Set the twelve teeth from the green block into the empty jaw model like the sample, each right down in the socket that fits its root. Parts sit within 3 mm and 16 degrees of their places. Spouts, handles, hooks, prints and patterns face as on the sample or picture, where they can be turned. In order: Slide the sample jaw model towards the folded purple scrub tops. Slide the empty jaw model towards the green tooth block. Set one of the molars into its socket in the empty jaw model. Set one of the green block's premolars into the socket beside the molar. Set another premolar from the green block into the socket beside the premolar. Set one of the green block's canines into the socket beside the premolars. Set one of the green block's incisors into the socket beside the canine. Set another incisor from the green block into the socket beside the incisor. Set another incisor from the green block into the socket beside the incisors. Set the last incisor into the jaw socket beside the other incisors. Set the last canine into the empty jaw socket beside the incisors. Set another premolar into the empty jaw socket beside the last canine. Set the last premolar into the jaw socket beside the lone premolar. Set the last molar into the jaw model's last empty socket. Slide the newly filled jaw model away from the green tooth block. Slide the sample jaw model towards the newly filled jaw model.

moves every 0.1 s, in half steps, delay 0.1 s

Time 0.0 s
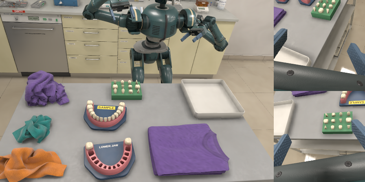C539 R490622571532556424406510468110e427641646 L594651574429544445460540583110e678681631

hold
B500499501
B499497502
B499495504
B499492506
B498489508
B497486510
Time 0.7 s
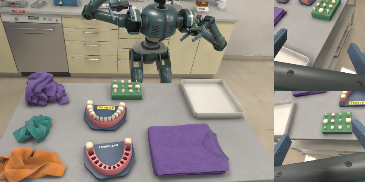C539 R489622570533556424406510467110e425641644 L593651575429544444459540582110e676681632

B497483512
B497480514
B496478516
B496476518
B496474519
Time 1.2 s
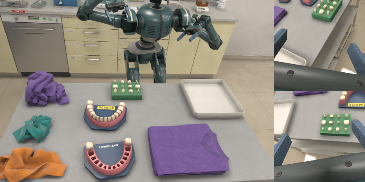C539 R484622566537556426408510462110e416641637 L587651576432544441456540580110e668681637

B495472520
B495470522
B495468524
B495466525
B494465525
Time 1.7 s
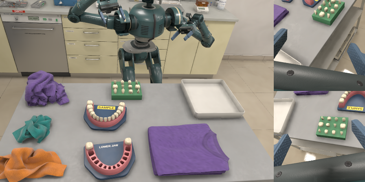C539 R476622559543556429412510454110e400641622 L577651577438544435449540576110e650681646

B494463527
B494463528
B494462528
B493460529
B493460529
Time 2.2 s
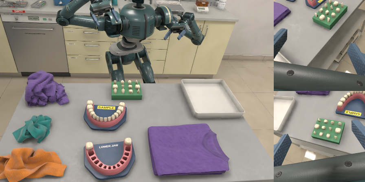C539 R468622550549556434416510446110e388641607 L567651578444544430442540571110e635681653

B494460529
B494460529
B494460529
B493460530
B493460529
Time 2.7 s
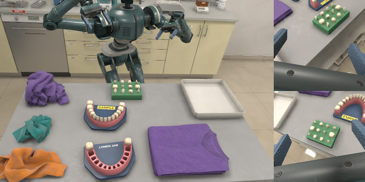C539 R458622538556556439423510437110e373641587 L554651577452544424434540564110e614681659

B494461528
B494462528
B494463528
B494464526
B494465525
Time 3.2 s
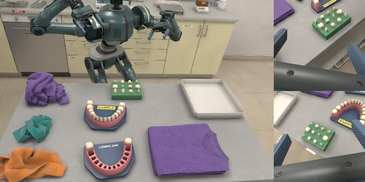C539 R450622525563556446431510429110e359641561 L541651575461544419427540556110e589681663

B495467524
B495469523
B495471521
B495473520
B496475519
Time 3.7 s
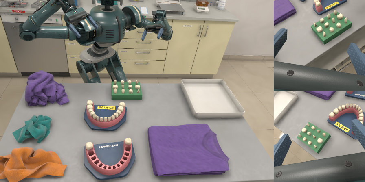C539 R446622516567556452436510424110e352641546 L532651572468544416423540550110e575681664

B496476517
B496479515
B497482513
B498485512
B498487510
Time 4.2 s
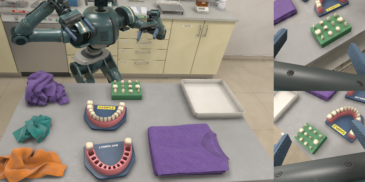C539 R443622508570556456441510420110e348641533 L526651570473544414420540545110e562681665

B498490507
B498492505
B499495503
hold
hold
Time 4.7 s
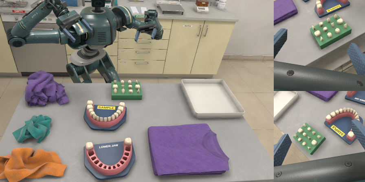C539 R442622505571556458443510418110e346641527 L523651569475544414419540543110e557681664

hold
hold
R502498496500502498500
R504494492500504494500
R506488486500506490500
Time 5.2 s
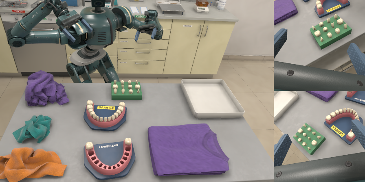C539 R442622504571555457443511419110e346641527 L523651569475544414419540543110e557681664

R508482480500510486500
R512478474500512482500e504502492
R514472470498512478500e506504490
R514466466498514474500e504504492
R514460464498516470500e504504492
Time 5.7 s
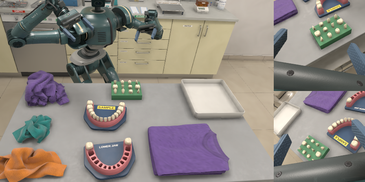C539 R444617499574545450438519424110e347642526 L523651569475544414419540543110e557681664

R516456462498516466500e502506492
R516450460498514462500e504504492
R514444462496512458500e506504492
R512440466494510456500e506508490
R514436470494506454500
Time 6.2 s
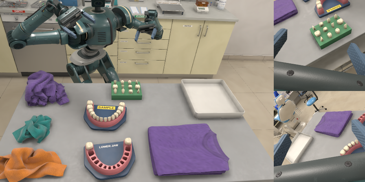C539 R449603487577515439438540432110e348643523 L523651569475544414419540543110e557681664

R514434474492502454500
R514432482490498454500
R514434494490492454500
R516438504488486456500e506502492
R518444514486480460500e504504492
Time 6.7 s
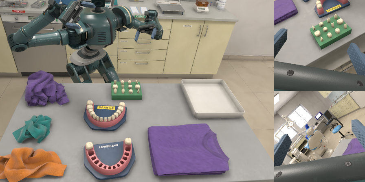C539 R452587483577481439457555428110e351645519 L523651569475544414419540543110e557681664

R522452526484474464500e508506488
R526462538484468470500e510506486
R530476548484462478500e510506486
R534490556484458486500e514508482
R540508562484456496500e514508482
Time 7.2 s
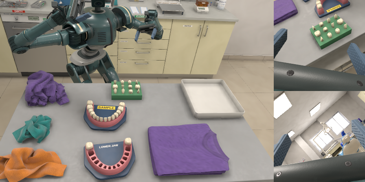C539 R459576490580451465495552415110e353646516 L523651569475544414419540543110e557681664

R544526566486454506500e514504484
R548548566488454516500e512504484
R548568564490456526500e514504484
R548588558492460536500e512502486
R546606548494466546500e514502484
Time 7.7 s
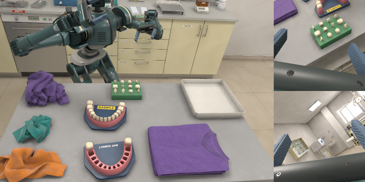C539 R472588509591460510529544415110e358647511 L523651569475544414419540543110e557681664

R542622538496472552500e516504484
R534632522498480558500e514504486
R526640508500486564500e514500486
R516646494500496568500e516500484
R508646478500506568500e514502486
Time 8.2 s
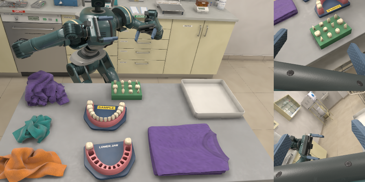C539 R482623516595510530519557420110e362648507 L523651569475544414419540543110e557681664

R496640464500514566500e514502486
R486632452500522564500e516500486
R478622444498530562500e514502486
R470610438496536558500
R462598432494540554500
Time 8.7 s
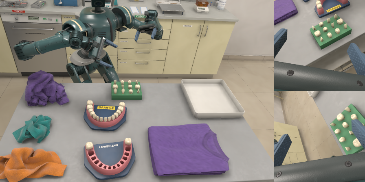C539 R479655506580558517476557421110e365648504 L523651569475544414419540543110e557681664

R458584428492544548500
R456568426488546542500
R454554430486546536500
R452542434486546530500
R454532438486544526500
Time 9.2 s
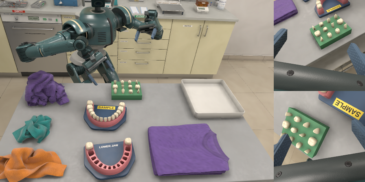C539 R468676488549586485427531438110e368649502 L523651569475544414419540543110e557681664

R458522444484542522500
R460516450484538518500e508498494
R464510456486534514500e506494496 Le500498504
R466504462486530510500
R472500468486526508500
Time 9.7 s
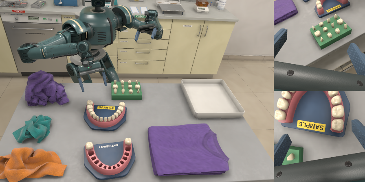C539 R456682473521589460406508468110e371649500 L523651569475544414419540543110e557681665

R478500476490522506500
R484500482492516504500
R488498488492510504500
R492500494496506502500
R498500498
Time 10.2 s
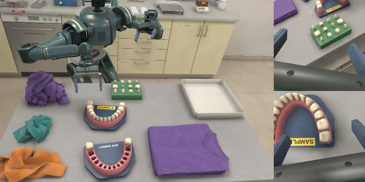C539 R450682467508585448401500485110e372649499 L523651569475544414419540543110e557680665

hold
hold
R502508498500500502460
R502520494500500502460
R504540492498500502460
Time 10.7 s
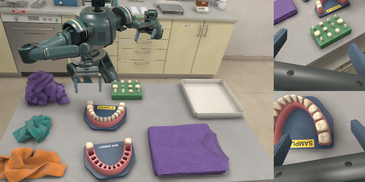C539 R450683467507585448401500486103e372649499 L523651569475544414419540543110e557680665

R504554490498500502460
R506564490500500500466
R504568492500500500500
R502568494
R502564498
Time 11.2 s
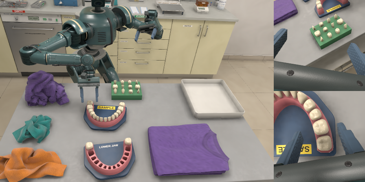C539 R451699464506585447401498486058e373651499 L523651569475544414419540543110e557680665

R500554500
R500544500
R500530500
R500518500
R500508500
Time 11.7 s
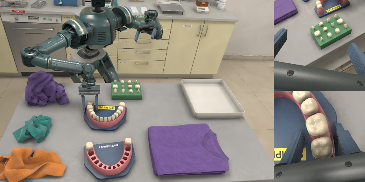C539 R451711464506584447401498486056e373653498 L523651569475544414419540543110e557680665

hold
hold
R500500500500500500460
R500500500500500500460
R500500500500500500460
R500500500500500500460
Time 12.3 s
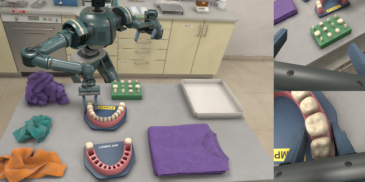C539 R451712464506584447401498486042e373653498 L523651569475544414419540543110e557681665

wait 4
R508500502
R514500502
R530498506
R550498510
R578498516500494500500
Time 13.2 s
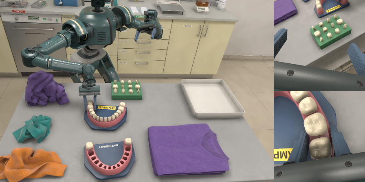C539 R452712465504585447401497488037e377654496 L522650569475544414419540543110e557681664

R602498526500488498500e578514466
R612496534500482496500e584512470
R614494540500480496500e588510474
R614494536500480494500e588508480
R618494534500480496500
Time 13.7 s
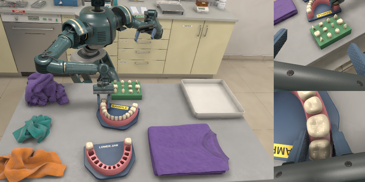C539 R471712470504585447401496486040e395657490 L523651569475544414419540543110e557680665

R620492526
R620492520500484494500
R620490516
R618490516
R620490516
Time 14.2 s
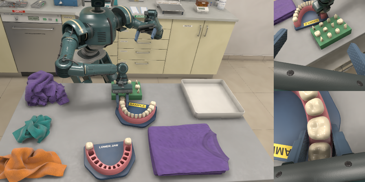C539 R497713474505585448402495482040e421660488 L523651569475544414419540543110e557681664

R616488516
R616488516
R608488516
R590488514
R574488512
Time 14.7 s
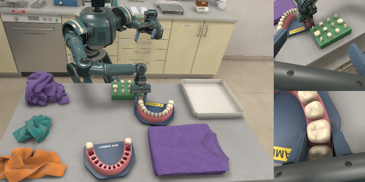C539 R522713476506585448402495482039e445661495 L523651569475544414419540543110e557681664

R550488508
R532490508
R520490506
hold
R512488506
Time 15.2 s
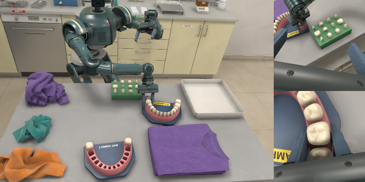C539 R531713477507585448402497481038e452661499 L523651569475544414419540543110e557681665

hold
R500500500500500500500
hold
hold
hold
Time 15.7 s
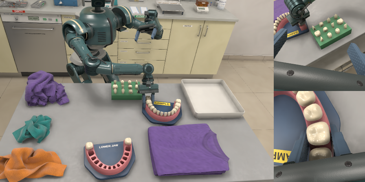C539 R531713477508585448402497481037e452661499 L523651569475544414419540543110e557681665

R500498502500498500517
hold
R500498500
hold
hold
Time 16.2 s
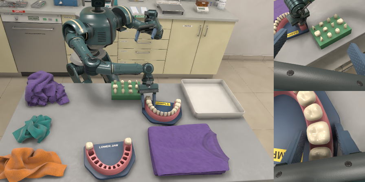C539 R531713477508585448402497480054e452661499 L523651569475544414419540543110e557681665

R504486502500496500500
R506466504500494498500
R504444504
R502428502
R498422498498500500500
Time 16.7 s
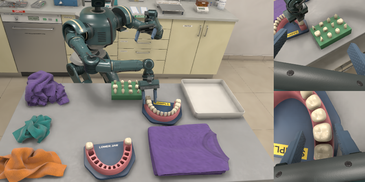C539 R533702478511585448403498477054e452656498 L523651569475544414419540543110e557681665

R492422492498500500503
R476438474496498500500
R458458452494498500500
R440478432492498498500
R432492420492498496500
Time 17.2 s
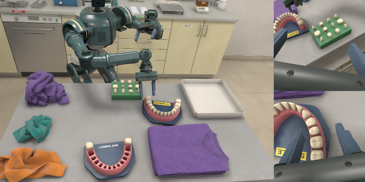C539 R526688470512583445403498476057e447650495 L523651569475544414419540543110e557681665

R426498416490498496500
R424498414490498496500
R424498414490498498500
R424498414490496498500
R424498414490496496500
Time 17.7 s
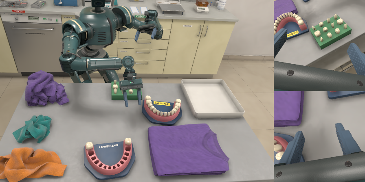C539 R504688446516577438404498474057e421652488 L523651569475544414419540543110e557681665

R424498414490498496500e426496496
R426498416490498496500
R426496414490498496500
R424498414490498496500
R424496414488498496500
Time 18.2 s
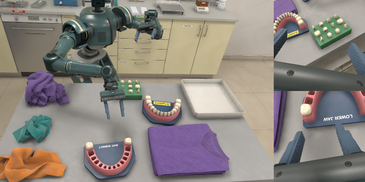C539 R485687425520571433404499471057e405652488 L523651569475544414419540543110e557681664

R424500416488498496500
R426506414490498496500
R430522420492498496500
R436538428492498496500
R454540448492498498500
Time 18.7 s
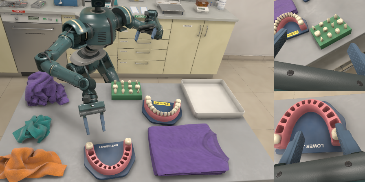C539 R463692401524564427405500469057e393654490 L523651569475544414419540543110e557681664

R476532472
R490518488
hold
R500502500
hold
hold
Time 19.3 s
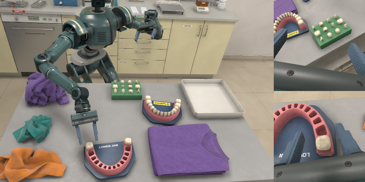C539 R460696398524562426405499468057e392656490 L523651569475544414419540543110e557681664

R502506496e506496498
R504514490e514500496
R506526488498500502500e516502496
R508538488e520510496
R506542488
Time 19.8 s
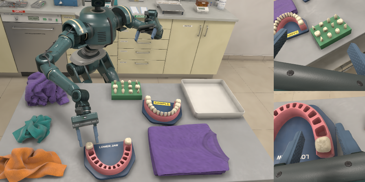C539 R460699396524562425405499468057e395656490 L523651569475544414419540543110e557681665

R504544492
R502542496
R500534498
R500524500
R500514500
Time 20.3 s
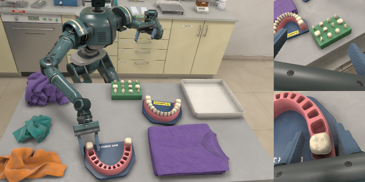C539 R461710394524562425405498468057e399660489 L523651569475544414419540543110e557681664

R500506500
hold
R500500500500500502460
R500500500500500502460
R500500500500500500460
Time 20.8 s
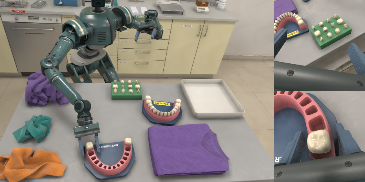C539 R461712394523562425405497468049e399661489 L523651569475544414419540543110e557681664

R500500500500500500460
R500500500500500500490
R500500500500500500490
R500500500500500500490
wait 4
R500500504
R498500508
R496500522502496500500
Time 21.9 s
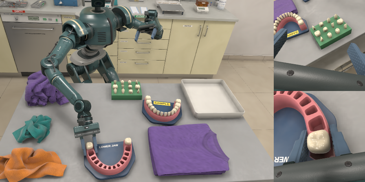C539 R461712394523562425405497468038e399660489 L523651569475544414419540543110e557681664

R490500538502492500500
R486498558500486500500
R484496576500480500500
R482494584500476498500
R484494586502474498500
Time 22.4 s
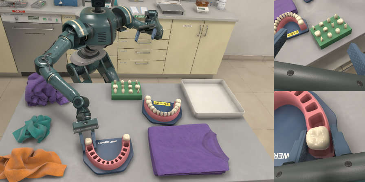C539 R458712403525562426406497466039e389659492 L523651568475544414419540543110e557681664

R486494586500474500500
R488494588500474500500
R488494588502474500500
R488494588502472500490
R490494590500472500490
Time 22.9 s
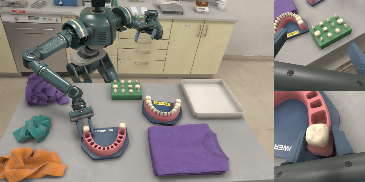C539 R453712422534562430411497454043e373655499 L523651568475544414419540543110e557681664

R490494588500472500490
R492494586502472500500
R492494584500472500490
R496496572500474500490
R498496560500476500490
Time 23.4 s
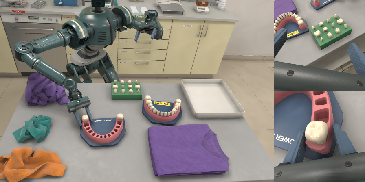C539 R449712441544562435418497442048e362649507 L523651568475544414419540543110e557681664

R502496540500482500490
R504498528500484500490
hold
hold
R506498512
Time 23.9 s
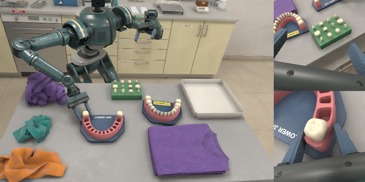C539 R448712448548562438422498437050e359647510 L523651568475544414419540543110e557681664

hold
R500498502500500500500
hold
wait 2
R500500500500500500500
hold
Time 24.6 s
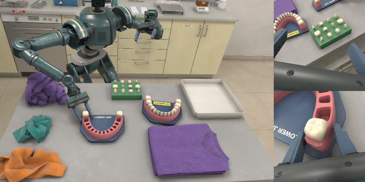C539 R448712448547562437421498439049e359647510 L523651569475544414419540543110e557681665

hold
hold
R500500500500496500510
R500500500500496500506
hold
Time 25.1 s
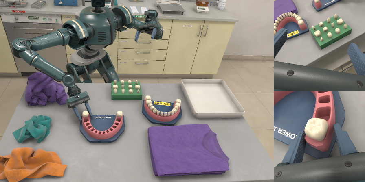C539 R448711448546562437421498439055e359647510 L523651569475544414419540543110e557681665

hold
hold
R500500500
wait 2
R502500504502506500507
R504500506504514502500
